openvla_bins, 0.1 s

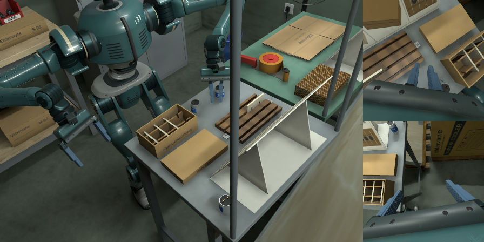R -278 91 983, 51 78 35, -57 62 -54, 110. L 134 -84 1201, 5 96 27, -99 2 13, 22. Base. Camera 890, -11 -72 -69

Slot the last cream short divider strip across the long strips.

128 128 128 128 128 128 255 140 124 131 128 139 137 51 128 128 128
